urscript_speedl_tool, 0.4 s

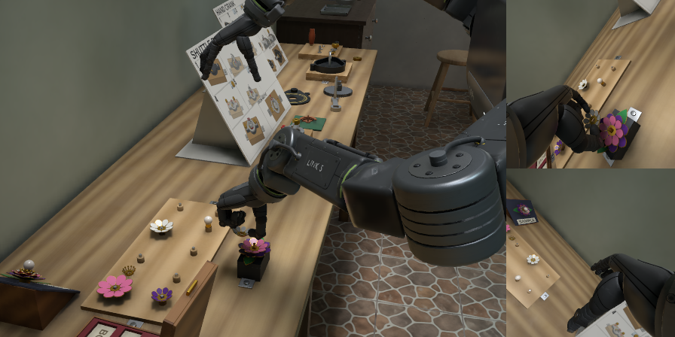R -40 312 1012, 0 100 0, -99 0 15, 81, tips 13 -10 103, 18 89 104, 3 90 105, -11 90 102, -24 88 86. L -16 513 778, -5 100 -3, 82 2 -57, 14, tips 14 -21 90, 14 -58 91, 5 -37 58, -8 -34 51, -18 -34 46. Base. Camera 582, 0 45 89, 100 -1 0

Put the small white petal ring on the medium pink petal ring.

speedl(in_tool([0.000, 0.000, 0.000, 0.00, 0.00, 0.00]), a=5) # right
rq_move(0) # right
set_thumb([0.000, 0.000, 0.000]) # right
set_index([0.000, 0.000, 0.000]) # right
set_middle([0.000, 0.000, 0.000]) # right
set_ring([0.000, 0.000, 0.000]) # right
set_little([0.000, 0.000, 0.000]) # right
speedl(in_tool([0.010, 0.019, 0.022, -0.01, 0.08, 0.11]), a=5) # left
rq_move(219) # left
set_thumb([0.000, 0.000, 0.000]) # left
set_index([0.000, 0.000, 0.000]) # left
set_middle([0.000, 0.000, 0.000]) # left
set_ring([0.000, 0.000, 0.000]) # left
set_little([0.000, 0.000, 0.000]) # left
set_base([0.000, 0.000, 0.000])
